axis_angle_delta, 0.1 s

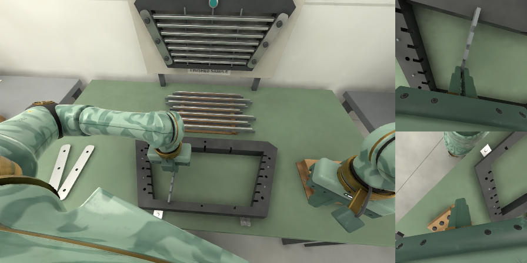R 322 -179 152, -1 1 -100, 16 99 1, 0. L 300 187 54, 1 1 -100, 33 -94 0, 4. Base. Head 23 53. Camera 125 29 542, 56 24 -80, 40 -92 0

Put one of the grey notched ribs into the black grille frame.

right position: 0.0 0.0 0.0
left position: 0.0 0.0 -0.5; rotation: 0.26 0.95 -0.19 0.1; gripper: 0.0
base: 0.0 0.0 0.0
head: -0.1 0.0
